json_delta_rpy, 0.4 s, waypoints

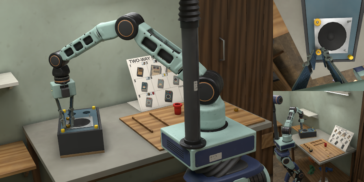R 471 419 141, 0 0 -100, -6 -100 0, 20. Base. Camera -1165 812 796, 87 -39 -31, -43 -90 -7

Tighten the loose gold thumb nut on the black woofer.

{"arm": {"position": {"x": -0.2, "y": 0.1, "z": -0.8}, "rotation": {"roll": -0.5, "pitch": 0.0, "yaw": -55.2}, "grip": 0.07}, "base": {"forward": 0.0, "left": -0.1, "turn_left": 0.0}}
